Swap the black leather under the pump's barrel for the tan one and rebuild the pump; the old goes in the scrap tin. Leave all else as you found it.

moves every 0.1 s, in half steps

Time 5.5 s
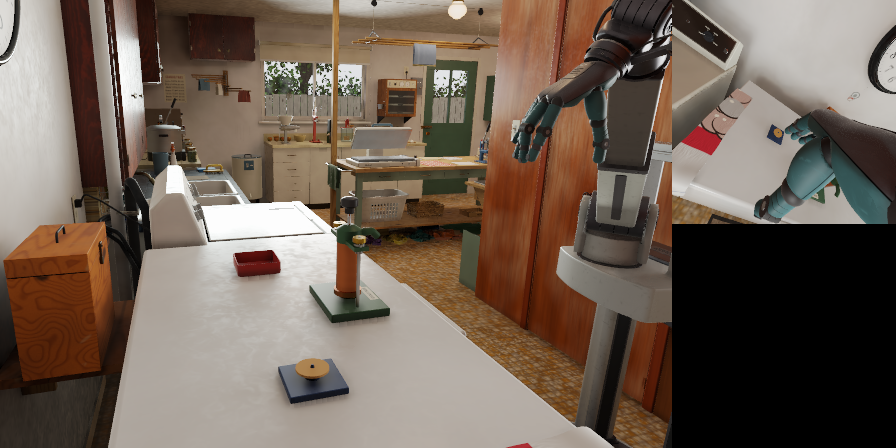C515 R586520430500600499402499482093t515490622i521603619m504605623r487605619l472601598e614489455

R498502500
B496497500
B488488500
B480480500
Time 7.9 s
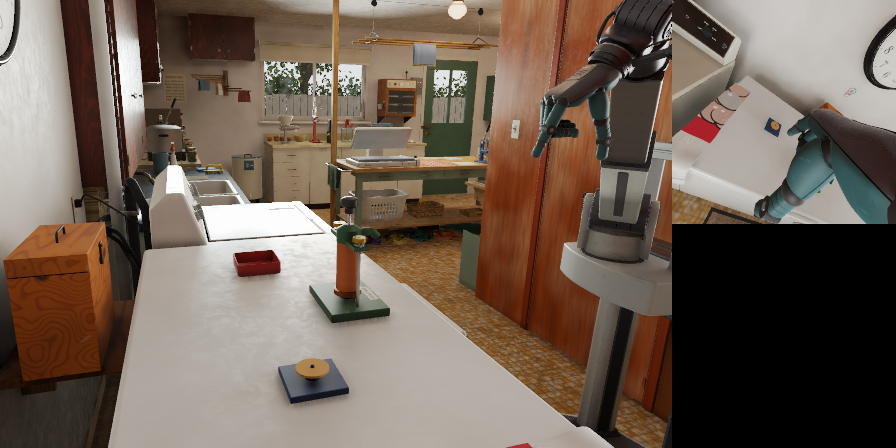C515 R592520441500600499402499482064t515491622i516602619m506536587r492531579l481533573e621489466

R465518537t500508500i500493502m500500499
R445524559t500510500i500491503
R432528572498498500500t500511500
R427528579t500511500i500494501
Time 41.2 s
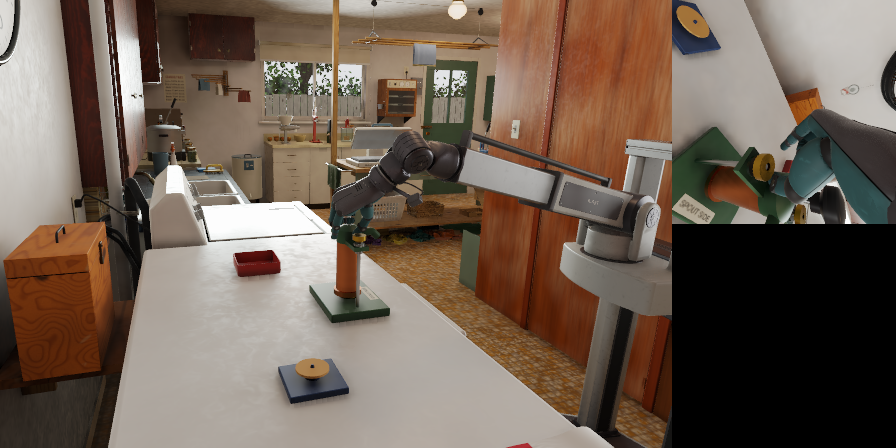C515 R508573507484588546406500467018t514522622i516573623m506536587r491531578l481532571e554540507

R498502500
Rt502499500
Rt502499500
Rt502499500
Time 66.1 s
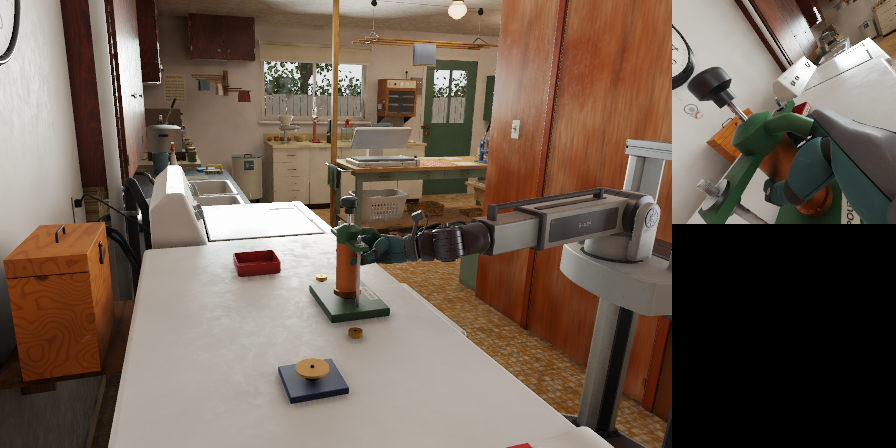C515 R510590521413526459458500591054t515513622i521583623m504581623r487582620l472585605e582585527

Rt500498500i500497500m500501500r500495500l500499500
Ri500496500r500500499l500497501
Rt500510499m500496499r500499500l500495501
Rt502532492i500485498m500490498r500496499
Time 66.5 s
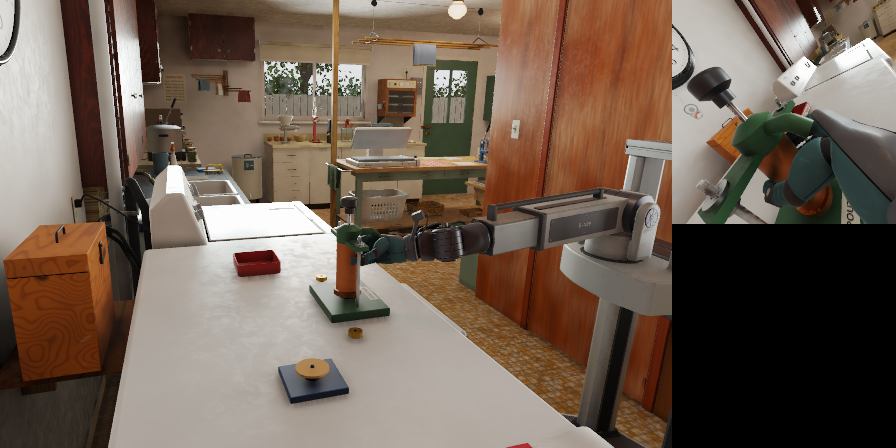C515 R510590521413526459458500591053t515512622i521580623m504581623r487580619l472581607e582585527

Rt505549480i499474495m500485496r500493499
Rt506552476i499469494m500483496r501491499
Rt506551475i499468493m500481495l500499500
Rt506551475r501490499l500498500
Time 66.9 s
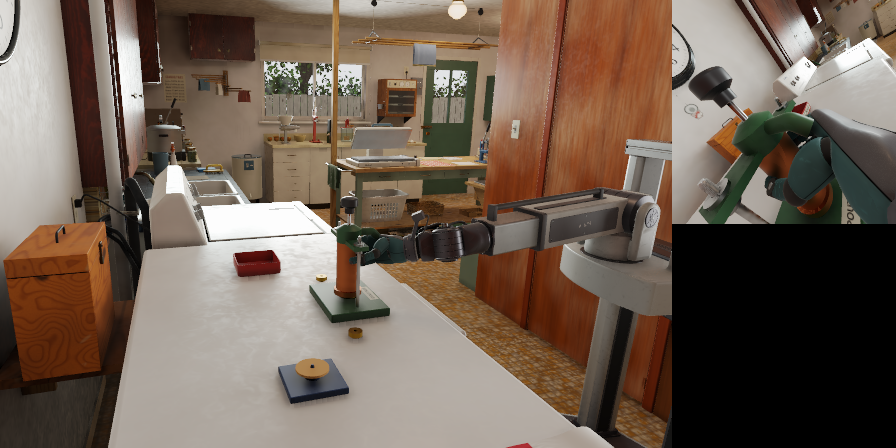C515 R510590521413526459457499591048t516517622i520579623m504580623r487580619l472577607e582585527

Ri500467492
Rm501481495
hold
hold
R496494502495504494500
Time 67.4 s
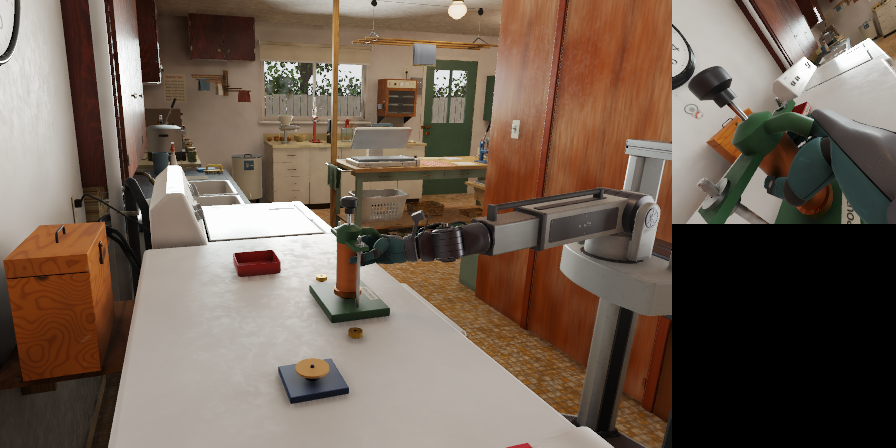C515 R510590521413526459458499591047t516516622i521578623m504579623r487580619l472576607e582586527

R494484501493506493500
R496468498495504494500
R498452500496502496500t509552474i500469493
R498448502498502498500
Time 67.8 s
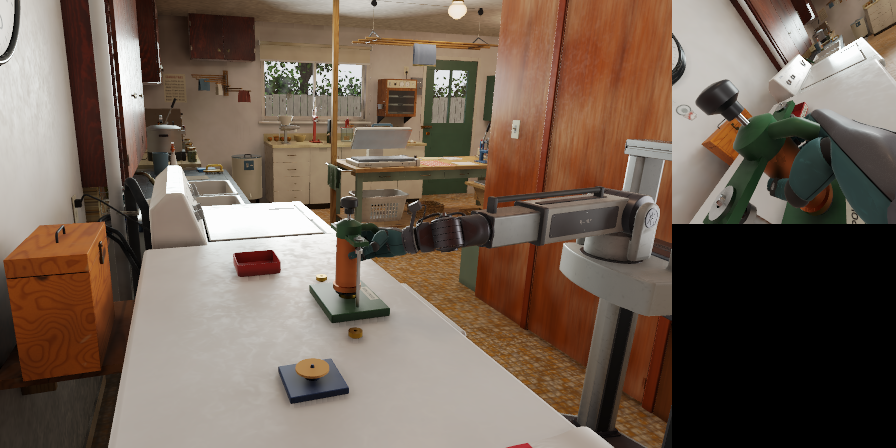C515 R509585521413529461461505592047t511516622i520578623m503579623r487581619l472576607e581579525

R498448502
R500464500
Rt511552473i500470493m501482495r501492499
hold
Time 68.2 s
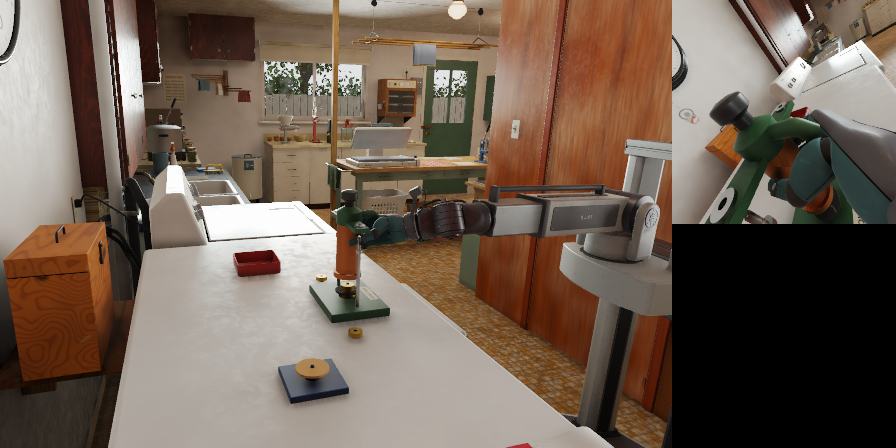C515 R510579521412529461461505592047t510516622i520578623m503580623r487581619l472576607e581573525

hold
hold
hold
hold
R524496502498500496500
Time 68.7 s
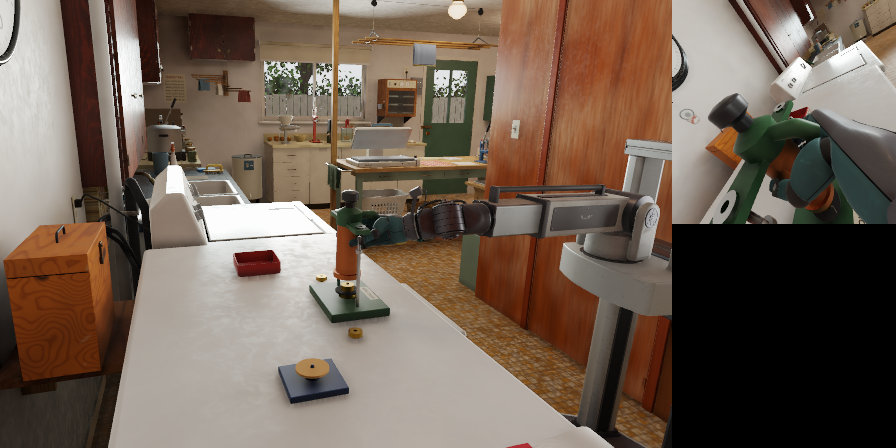C515 R509579521412528461461505592047t509517622i520578623m503580623r487582619l472577607e581573525

R550496500
R567494488498500496500
R566496472496496496500
R553500441498490496500
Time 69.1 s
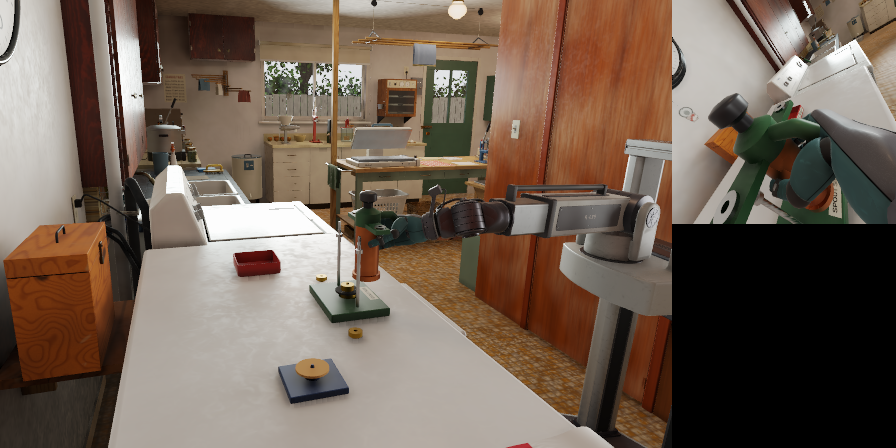C515 R522579518413529460460508591047t508517622i520578623m503580623r487582619l472577607e592572524

R543502416500486498500
R534504403500484498500
R531508399500482498500
R527512401500482498500
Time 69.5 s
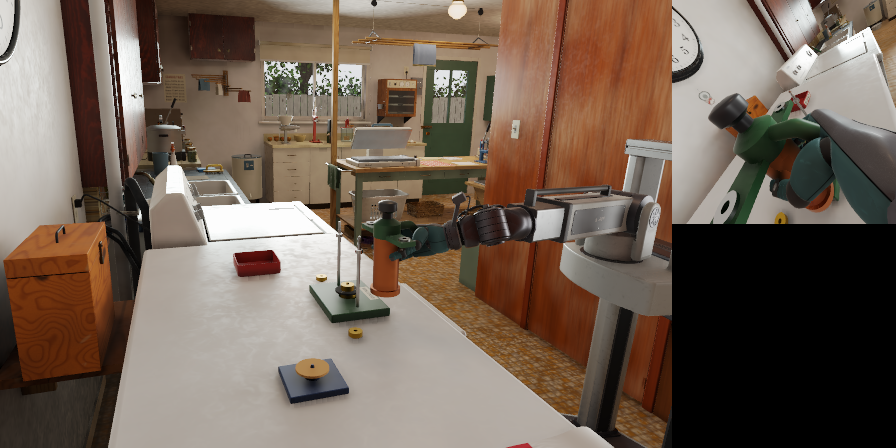C515 R530581498418530451451509587047t508517622i520578623m503580623r487582619l472577607e599573512

R525514399500480500500
R523518400500480500500
R521520400500480498500
R521520402500480498500
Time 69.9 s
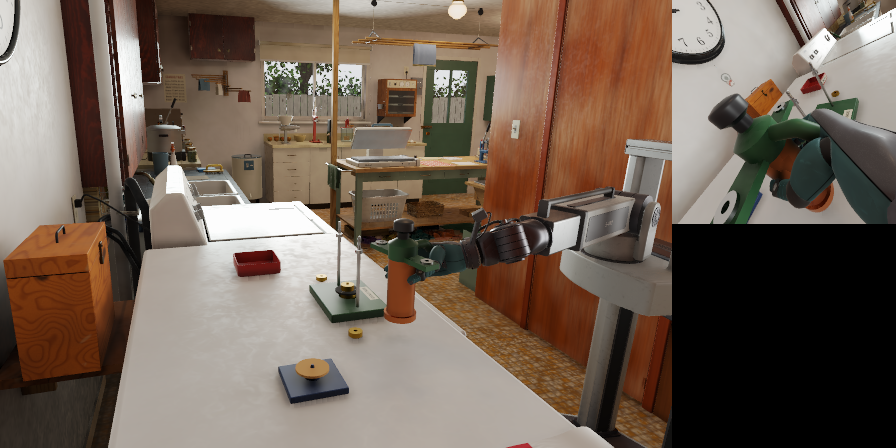C515 R536585475426530440439509579047t508517622i520578623m503580623r487583619l472577607e603577500

R521518400500480500500
R521520400500482500500
R520518404500482498500
R517518420500484498500
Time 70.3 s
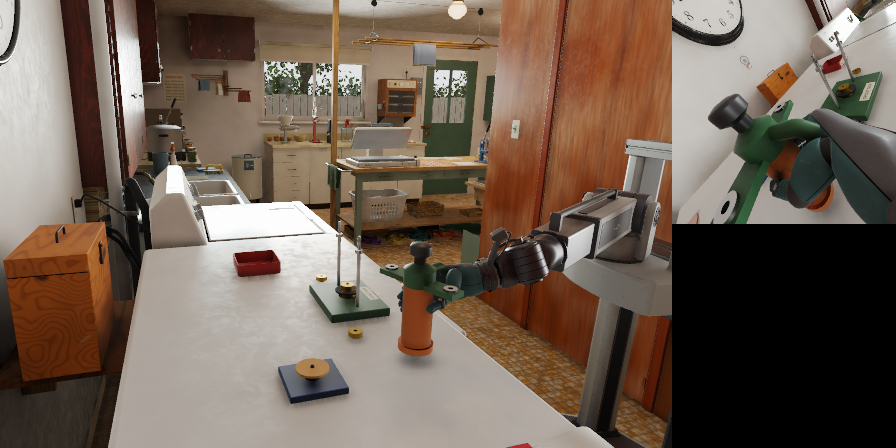C515 R540590454434530431430509570047t508517622i520578623m503580623r487583619l472577607e604581487

R513518443500488498500
R506520473500494500500
R501520492
R500518502
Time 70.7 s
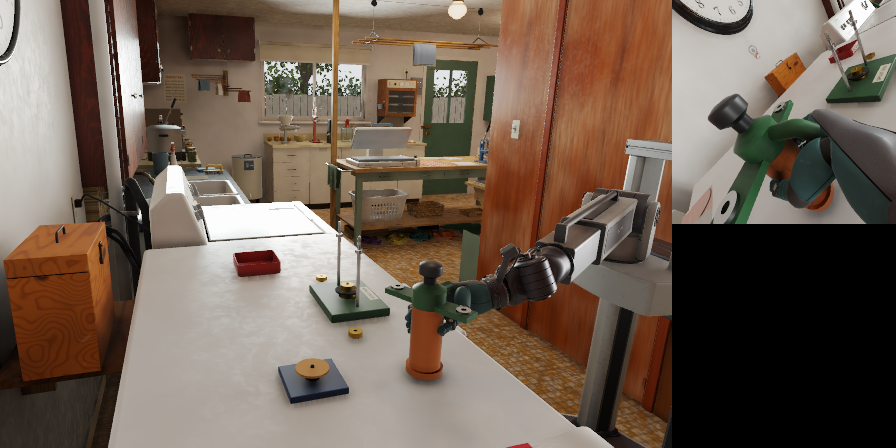C515 R542595445438530427426509566047t508517622i520578623m503580623r487583619l472577607e605585481

R500514504
hold
R498506502
hold
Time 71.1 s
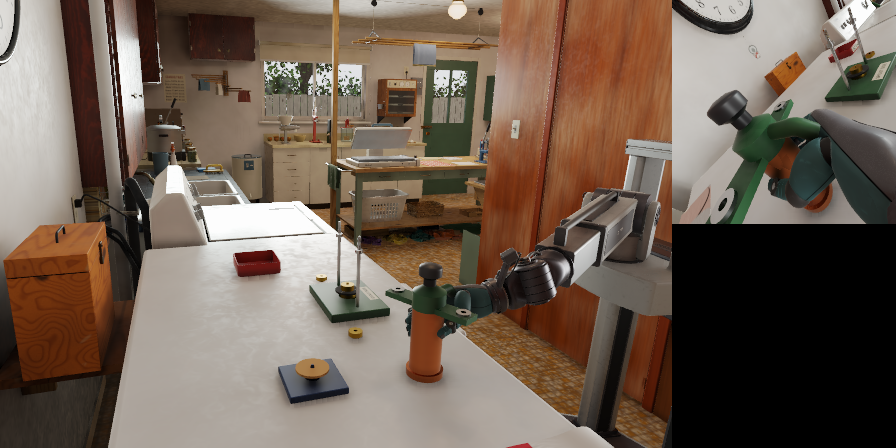C515 R543597445438530427426508566047t511517622i521578623m504580623r488582619l472577607e605587482

hold
R496498504500500500500
hold
Rt509552473r500492499l501499500
hold
R498496504
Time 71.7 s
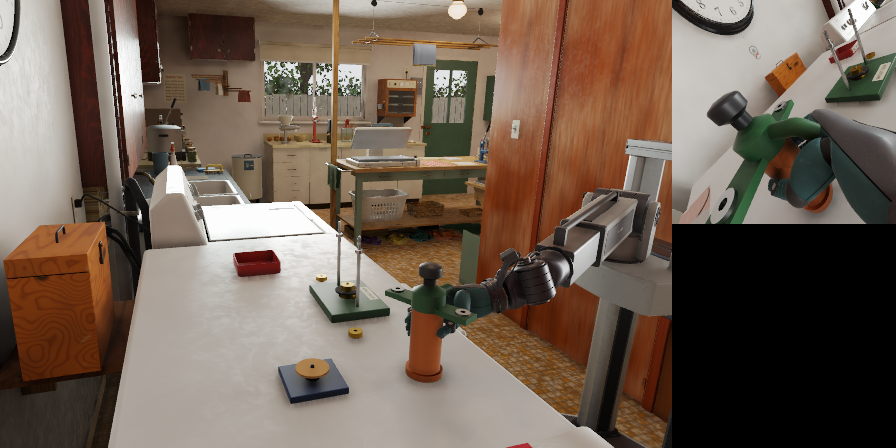C515 R542596445438529427426508566047t510517622i520578623m504580623r487582619l473577607e605587482

hold
R498498504
hold
Rt509551475i500471493
R498506500t504527493i500486499m500491499r500496500
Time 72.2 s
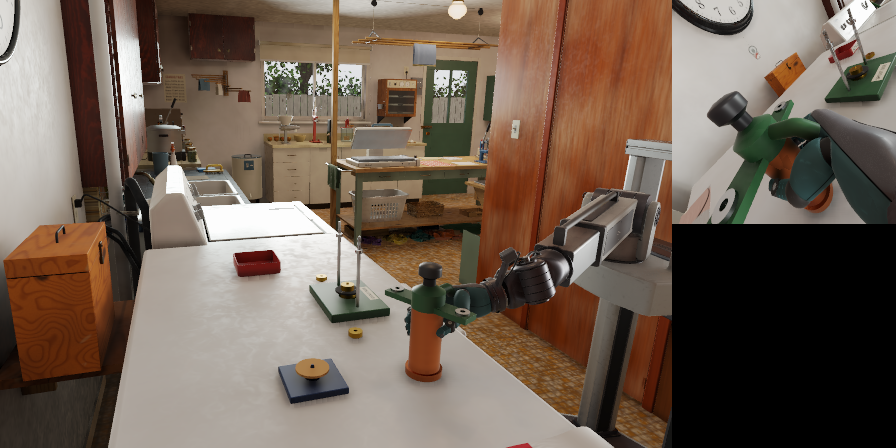C515 R542596446438529427426508566047t510517622i520578623m504580623r487582619l473577607e605587482

R498510498500498498500t501500500i500501500m500501500r500501500l500501500
R498510496500498496500t500499500
R498510496r500501500l500501500
Rt499500500i499500500m500501500l500501500
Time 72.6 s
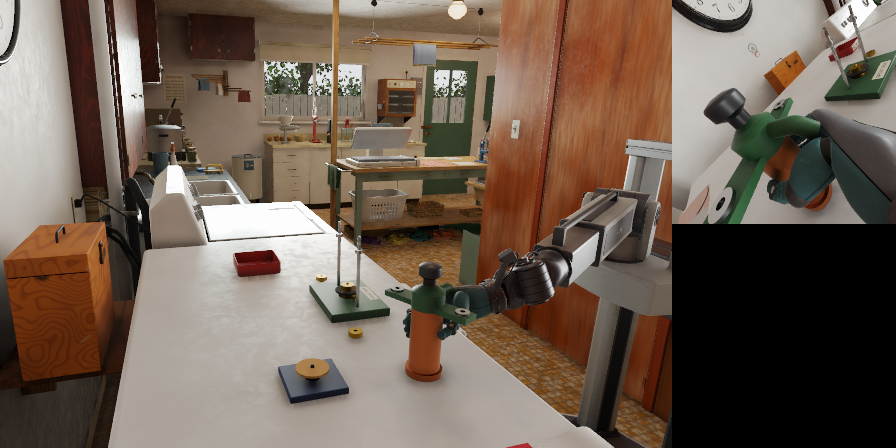C515 R542597446439530427425509566052t510514622i520580623m504582623r487584619l473578607e605587482

Rt499500500i500501500r500501500l500502500
Rt500496499i500505500m500505500r500505500l500505499
Rt502493500i500509500m500509500r500509500l500509498
Rt504491500i501512499m500511500r500511500l500510497
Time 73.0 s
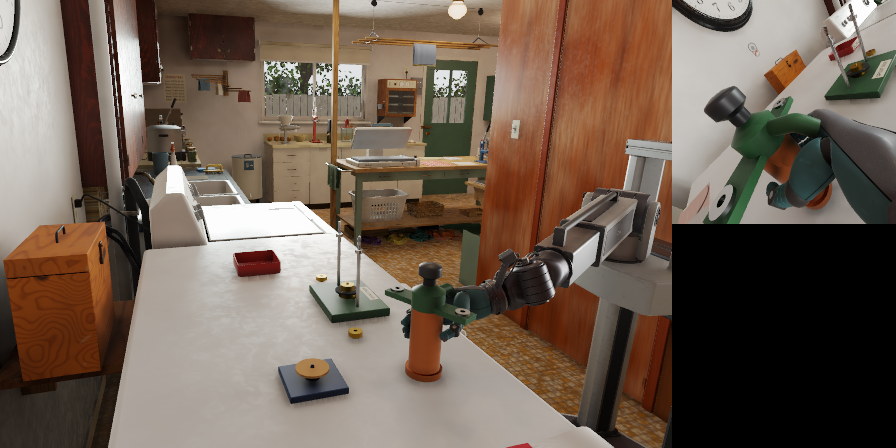C515 R543598445439530426425509566064t511509622i520588623m504589623r487591619l473585606e605587482

Rt504491500i501511498m500511499r500509500l500509497
R507502513t503493500m500508500r500507500l499507498
R525502532t502496500i500502500m500503500
R536504547t501499500i500499500r500501500
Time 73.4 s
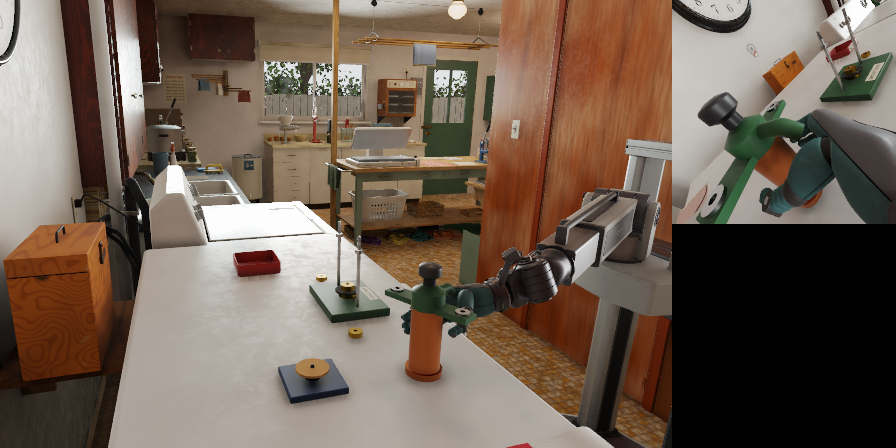C515 R545598448439530426425509566080t515502622i521596621m504598623r487599619l472593603e607587485

R539504551i500498501m500498500r500498500
R527504536500502500500i500498501m500497500
R511504515m500497500r500497500
Rm500497500r500497500
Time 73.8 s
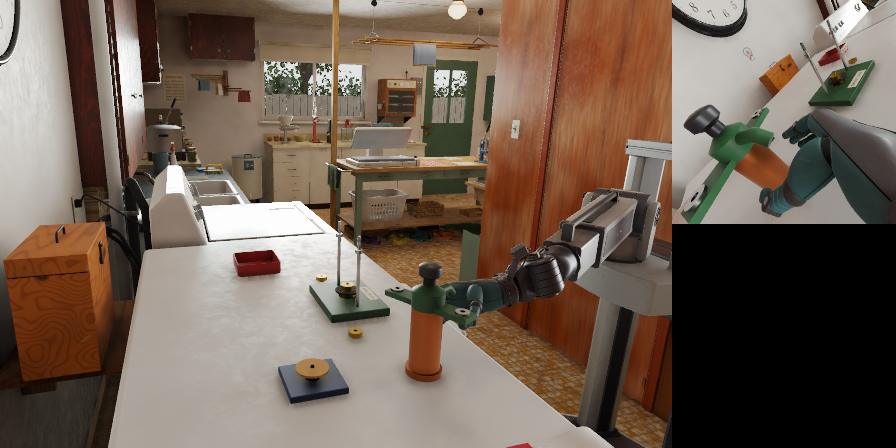C515 R551598456439530427426509566077t515502622i521593622m504595623r487596619l472593603e614587492

Rr500497500
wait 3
R498500500
hold
hold
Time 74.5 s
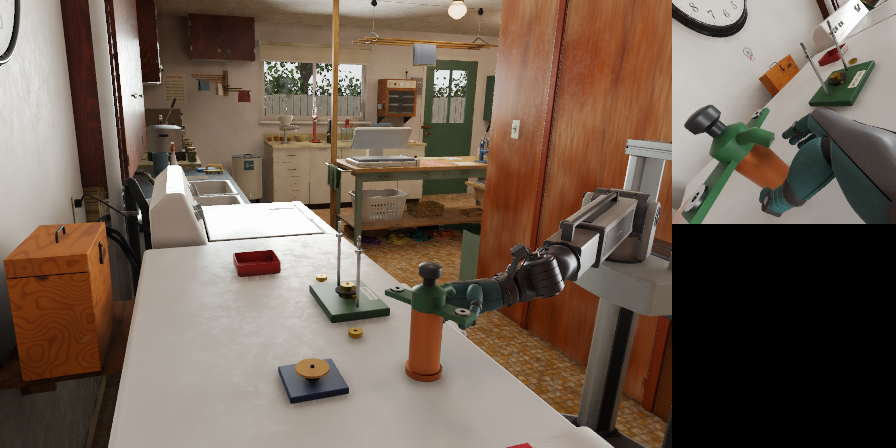C515 R551598456439530427426509566076t515502622i521593622m504594623r487594619l472593603e614587492

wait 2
Rt500497500i501503499m501502500r500492500l500498501
Rt500492500i502507498m501506500r500468495l502482504
Rt500489500i502509497m502510500r502450480l505461498
Rt500491500i502508498m502509500r504450464l508448480
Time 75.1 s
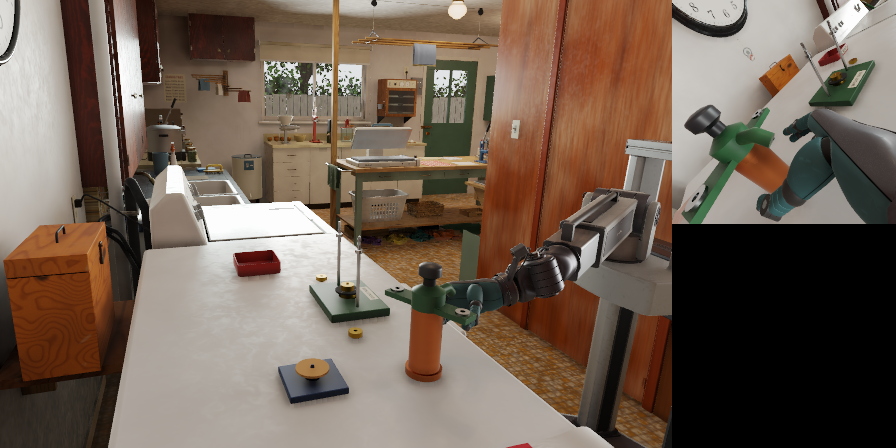C515 R551598456439530427426509566089t515495622i523599620m505599623r487564615l474575606e614587492

Rl508458467
Rr502488481l505479474
Rm500501500l503493484
Rr500497493l502498493
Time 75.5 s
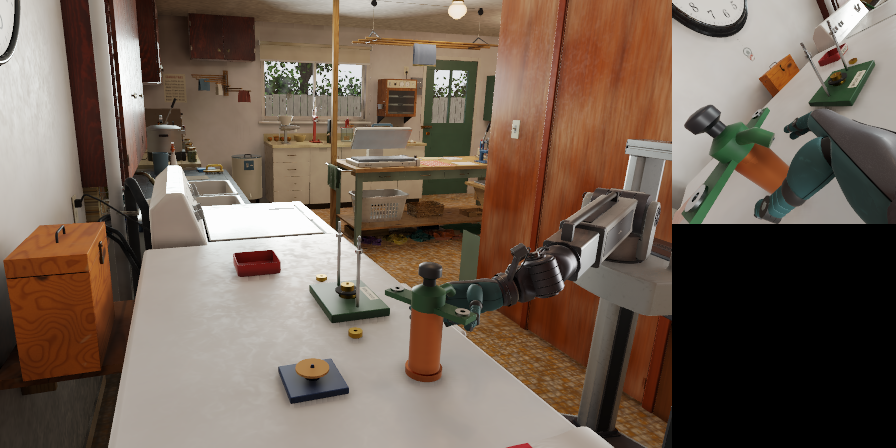C515 R551598456439530427426509566093t515490622i524604619m506604623r491533584l481534576e614587492

R489500515504496500500t500504500i500496501m500497500r500498494l502498495
R473496539512492499500t500508500i500493502m500493500l501499497
R461488556520486496500t500510500i500491503m500490500
R455478558526480496500t500511500i500493502m500489500
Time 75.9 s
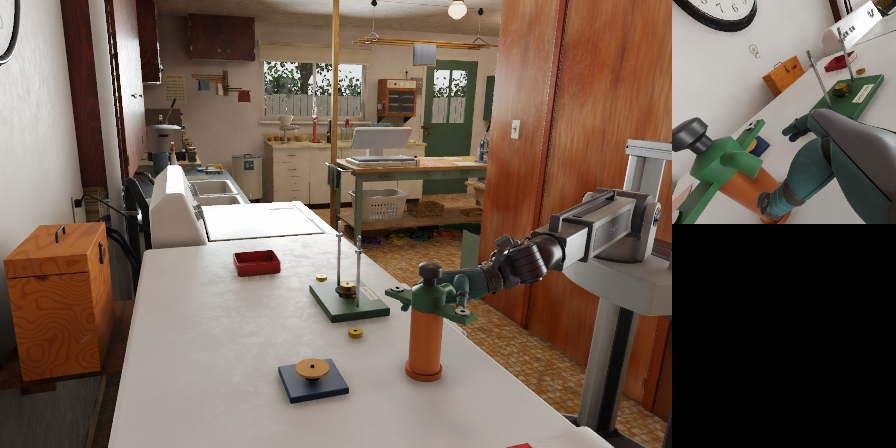C515 R546596464445538426421504561083t515499622i524596621m506597623r491532578l482532570e609584499

R457470556530478495500t500511500i500494502m500489500
R458466552532478497500t500511500i500493501m500489500
R462464546532476497500t500510500i500491501m500489500
R462462544532476497500t500507500i500490501m500489500
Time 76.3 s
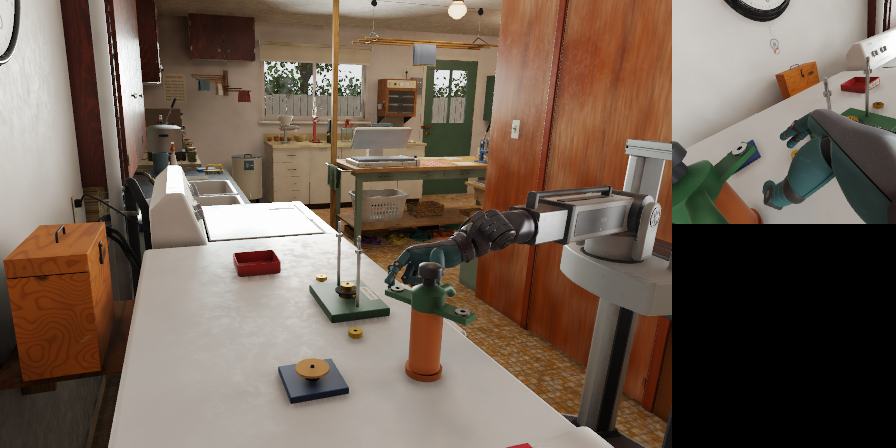C515 R539590473456554428413494549061t515510622i524588623m506585623r491532578l482532570e599574511

R462460542532478495500t500506500i500489500m500495500
R460456542532478495500t500505500i500495500m500495500
R460456542532476497500t500505500i500498500
R458456546532476497500t500499500i500497500
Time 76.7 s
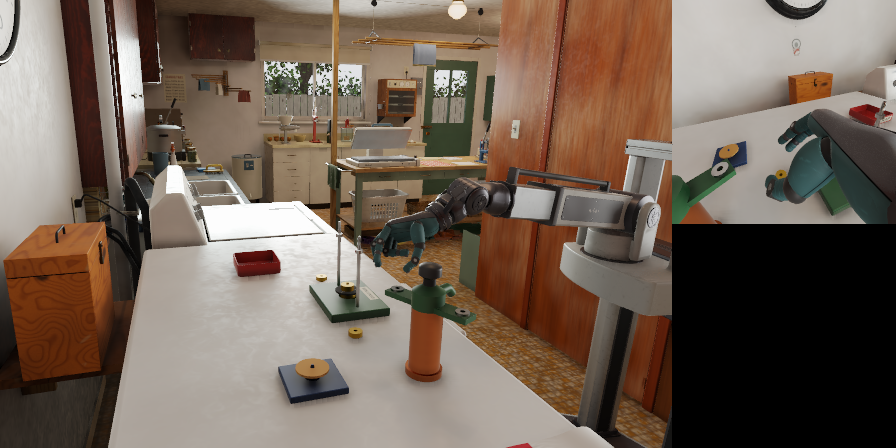C515 R530580484471573438405487529045t515518622i524580623m506577623r491532578l482532570e587561519

R458462548532476497500t500499500
R458468550532478497500t500501500
R458480552532478497500t500504499i500497500m500497499
R459494554532476495500t501518496i499491499m500490497r500499496l501500498
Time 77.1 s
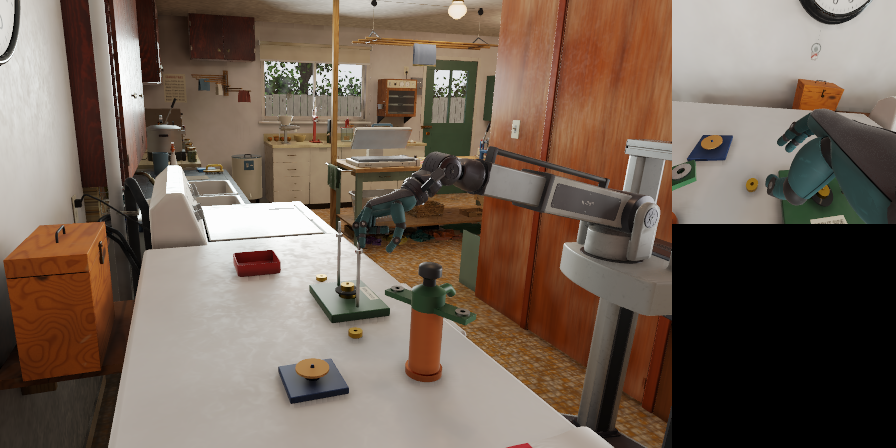C515 R523574493480585451402484512043t515518622i524576623m506576623r491532578l482532570e575549527

R461508554532476495500t500501500i499500500m500501500r500500499l500500501
R465522553532478497500i500502500m500503501l500500501
R468532551532478497500r500500501
R470538549532478497500
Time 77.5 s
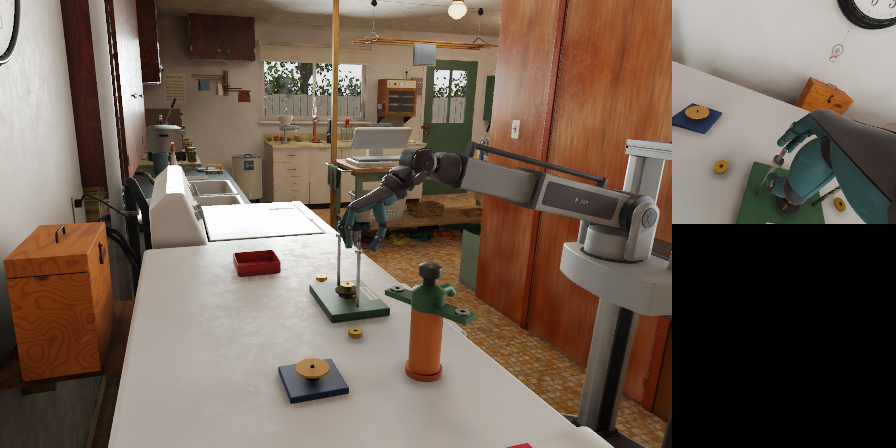C515 R516579507491596472401487489041t515520622i523575623m506576623r491531578l481532570e563547533

R474544546532478497500
R478550544530478495500
R479556540532478495500
R479560538532478497500
